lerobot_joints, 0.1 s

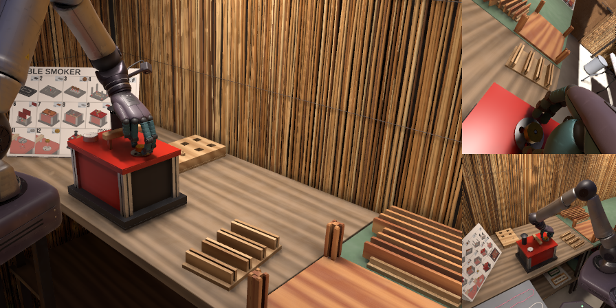R joints -3 38 9 96 143 -74 -37, 494 -29 185, 0 0 -100, -38 -93 0, 40, tips 15 20 124, 24 75 125, 6 75 125, -10 41 62, -22 40 56. Torso joints 787. Base. Camera -474 -705 654, 84 37 -39, 41 -91 2
{"j1.pos": -3.0, "j2.pos": 37.6, "j3.pos": 9.5, "j4.pos": 95.8, "j5.pos": 142.7, "j6.pos": -74.3, "j7.pos": -36.8, "grip.pos": 42, "thumb_x.pos": 15.4, "thumb_y.pos": 19.5, "thumb_z.pos": 124.3, "index_x.pos": 24.0, "index_y.pos": 74.8, "index_z.pos": 124.9, "middle_x.pos": 5.8, "middle_y.pos": 74.6, "middle_z.pos": 124.9, "ring_x.pos": -9.7, "ring_y.pos": 41.0, "ring_z.pos": 61.9, "little_x.pos": -21.6, "little_y.pos": 39.9, "little_z.pos": 55.8, "t1.pos": 787.4, "forward.pos": 0.0, "left.pos": 0.0, "turn_left.pos": 0.0}

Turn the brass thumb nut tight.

{"j1.pos": -2.9, "j2.pos": 37.5, "j3.pos": 9.5, "j4.pos": 95.8, "j5.pos": 142.7, "j6.pos": -74.3, "j7.pos": -36.8, "grip.pos": 40, "thumb_x.pos": 15.4, "thumb_y.pos": 20.2, "thumb_z.pos": 124.3, "index_x.pos": 24.1, "index_y.pos": 73.4, "index_z.pos": 125.4, "middle_x.pos": 5.8, "middle_y.pos": 73.0, "middle_z.pos": 125.0, "ring_x.pos": -9.7, "ring_y.pos": 41.0, "ring_z.pos": 63.9, "little_x.pos": -20.6, "little_y.pos": 38.9, "little_z.pos": 58.8, "t1.pos": 787.4, "forward.pos": 0.2, "left.pos": 0.0, "turn_left.pos": 0.0}
